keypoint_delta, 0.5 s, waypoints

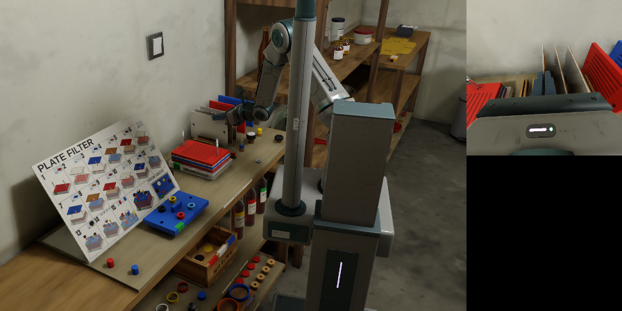R -70 697 1600, -81 34 47, 50 0 87, 3. Base. Camera 833, 0 48 88, 100 0 0

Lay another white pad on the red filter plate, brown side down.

R521382475494485498490493489 B500500500
